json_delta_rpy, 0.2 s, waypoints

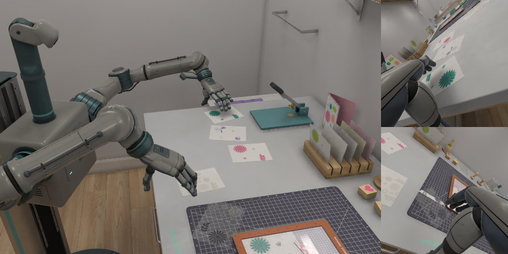R 493 -180 917, 0 0 -100, 98 22 0, 93, tips 15 -10 122, 21 103 119, 4 105 123, -13 105 119, -28 101 98. L 495 478 774, 17 -20 -97, -64 73 -26, 93, tips 15 37 105, 22 -130 99, 4 -132 103, -12 -132 100, -32 -124 76. Camera 700 -842 1508, -19 83 -52, 98 21 -2

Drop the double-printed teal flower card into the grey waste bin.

{"right": {"position": {"x": 0.0, "y": 0.1, "z": -6.2}}, "left": {"position": {"x": -0.2, "y": 0.1, "z": -6.8}, "rotation": {"roll": 0.0, "pitch": 0.1, "yaw": 0.0}, "thumb": {"thumb_x": 0.1, "thumb_y": -0.1, "thumb_z": 0.0}, "index": {"index_x": -0.1, "index_y": -0.4, "index_z": -0.7}, "middle": {"middle_x": -0.4, "middle_y": -0.1, "middle_z": 0.4}, "ring": {"ring_x": 0.1, "ring_y": -0.1, "ring_z": -0.1}, "little": {"little_x": 0.1, "little_y": -0.3, "little_z": 0.0}}}
